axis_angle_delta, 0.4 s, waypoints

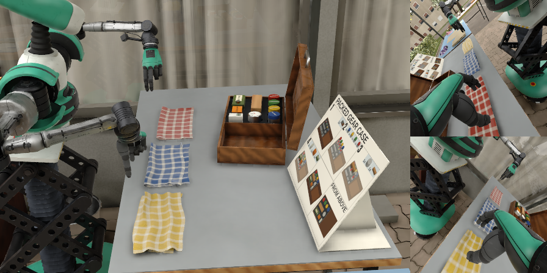R 311 -333 984, 2 0 -100, -1 100 0, 69, tips 15 5 125, 24 89 125, 6 89 125, -10 40 66, -21 39 59. L 367 315 973, -1 0 -100, 0 100 0, 69, tips 15 -5 125, 24 -89 126, 6 -89 125, -10 -40 66, -22 -39 60. Base. Camera 427 -1575 1702, 7 88 -46, 99 -10 -3

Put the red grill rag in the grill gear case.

right position: 0.0 0.0 0.0; rotation: 0.68 0.73 0.08 0.1; gripper: 7.0; thumb: 0.0 0.0 0.0; index: 0.0 0.0 0.0; middle: 0.0 -0.1 0.0; ring: 0.0 0.0 0.0; little: 0.0 0.0 -0.1
left position: 0.0 0.0 0.0; gripper: 7.0; thumb: 0.0 0.0 0.0; index: 0.0 0.0 0.0; middle: 0.0 0.0 0.0; ring: 0.0 0.0 0.0; little: 0.0 0.0 0.0
base: 5.5 -3.4 -3.0
